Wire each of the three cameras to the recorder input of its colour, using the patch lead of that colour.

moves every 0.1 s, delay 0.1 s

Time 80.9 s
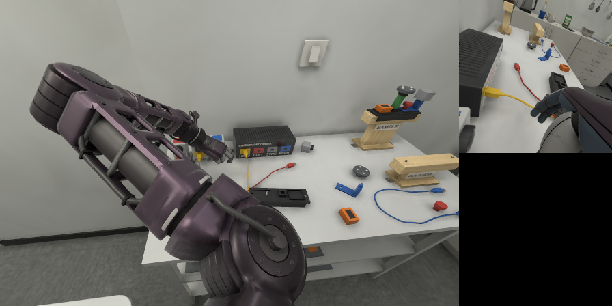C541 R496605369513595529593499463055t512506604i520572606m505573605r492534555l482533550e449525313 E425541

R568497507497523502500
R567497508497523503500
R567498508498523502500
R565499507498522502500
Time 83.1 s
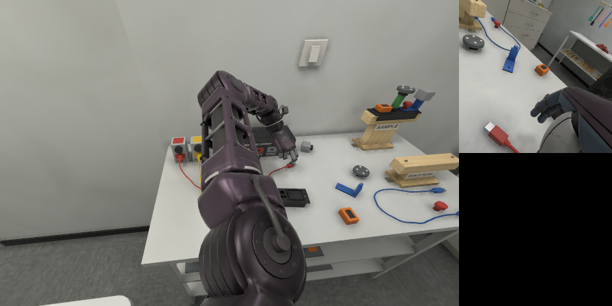C541 R555610376518598510547500412053t512507604i520572606m505572605r492534555l482533550e497538344 E425541

R514517505500506500500t500505500i500496500m500495500
R512520504500506500500t500504500i500495500m500495500
R510520503501505500500t500504500i500495500m500495500
R506518502t500504500i500494500m500495500
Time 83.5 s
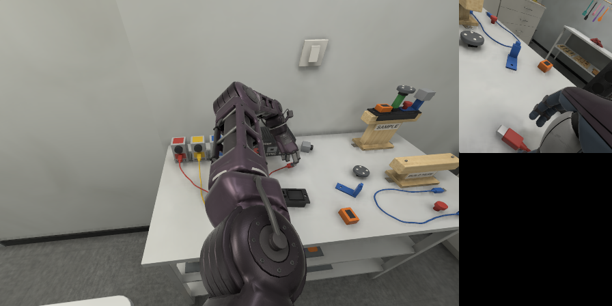C541 R560616378519598508540500408039t513514604i520566606m505565605r492534555l482533550e506545346 E425541

R503516500t500504500i500494500m500495500
R501512499t500504500i500494500m500495500
R500508499t500504500i500494500m500495500
R500504499500501500500t500504500i500494500m500495500
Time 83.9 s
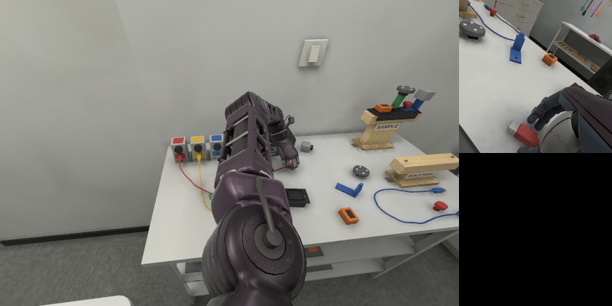C541 R562623379520598508537500407028t513518604i520559606m505559605r492534555l482533550e512550346 E425541

Rt500504500i500494500m500495500
Rt500504500i500494500m500495500
R499500498t500504500i500493499m500495500
Rt500504500i500493499m500495500
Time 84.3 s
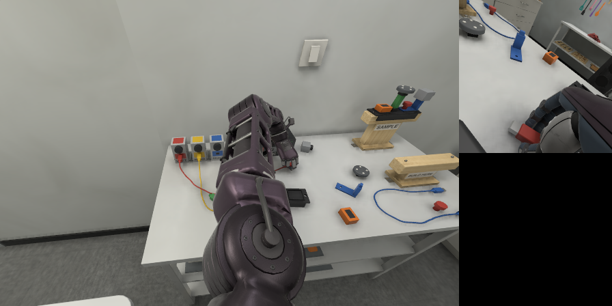C541 R562624379520598508537500407017t513523604i520552606m505552605r492534555l482533550e513551346 E425541

Rt500499500i500498500m500496500
Rt500504499i500498499m501500500
Rt501510497i499496498m500498498r500500499l501500499
Rt501516496i499494498m500496498r500500498l501500498
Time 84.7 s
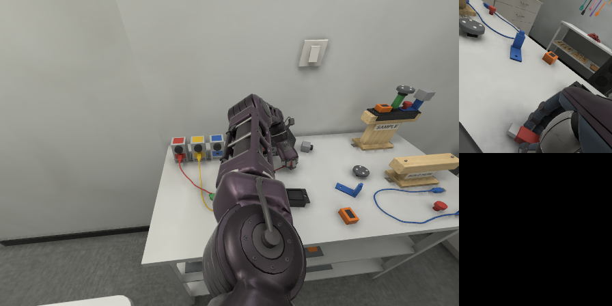C541 R562624379520598508537500407014t513522605i520548606m505549605r492534555l482533550e513551346 E425541

R499497499t501516495i498493497m499494497
R500492499i498492497r500500498l501500498
R500482499500499500500r500500498l501500498
R500469499500497500500r500500498
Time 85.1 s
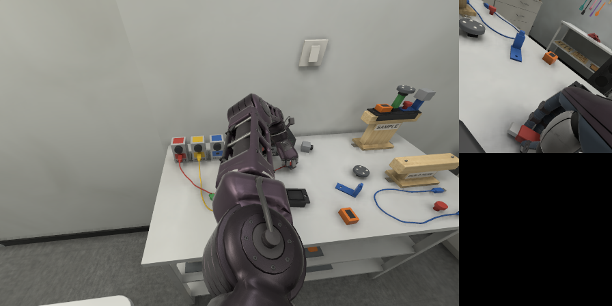C541 R562623379520598508537500407012t513525604i520548605m505550605r492534553l483533548e513551346 E425541

R499455499500495500500r500500498l500500498
R499444500500492500500t502512497i499493498m500495498r500500498l500500498
R498436501500489500500t501510498i499494498m500496499r500500498e478466496
R497432501500487500500t502511497i499493497m500495498r500500498l500501498e480462493
